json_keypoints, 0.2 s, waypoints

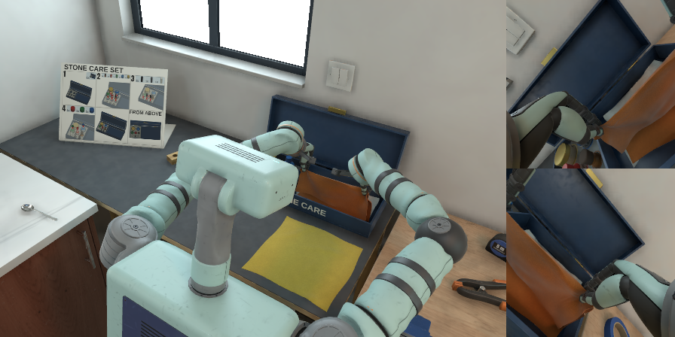R 696 -93 123, 14 0 -99, 99 2 14, 0, tips 13 33 105, 18 42 106, 4 40 105. L 702 107 126, 14 0 -99, -99 -1 -14, 0, tips 14 -30 105, 18 -41 105, 4 -38 104. Base. Camera -280 -297 849, 70 42 -57, 54 -84 3
{"right": {"points": [679.4, -93.1, 242.1, 686.5, -93.1, 121.9, 706.3, -92.7, 124.7], "thumb": [13.1, 33.3, 104.7], "index": [17.9, 42.4, 105.5], "middle": [3.8, 40.2, 105.4]}, "left": {"points": [685.5, 106.5, 245.3, 692.2, 106.7, 125.1, 712.0, 106.9, 127.9], "thumb": [14.2, -29.7, 104.5], "index": [18.0, -41.2, 105.2], "middle": [4.0, -38.0, 104.4]}, "base": [0.0, 0.0, 0.000]}

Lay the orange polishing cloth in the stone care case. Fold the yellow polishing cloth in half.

{"right": {"points": [668.3, -95.3, 247.5, 675.3, -95.2, 127.3, 695.3, -94.8, 130.2], "thumb": [18.3, 71.9, 80.0], "index": [14.7, 16.6, 90.1], "middle": [4.4, 26.7, 97.0]}, "left": {"points": [674.7, 104.4, 249.8, 681.4, 104.5, 129.5, 701.2, 104.7, 132.3], "thumb": [19.1, -68.5, 81.4], "index": [14.0, -14.6, 88.7], "middle": [5.1, -27.7, 96.6]}, "base": [-0.1, -0.9, 0.000]}
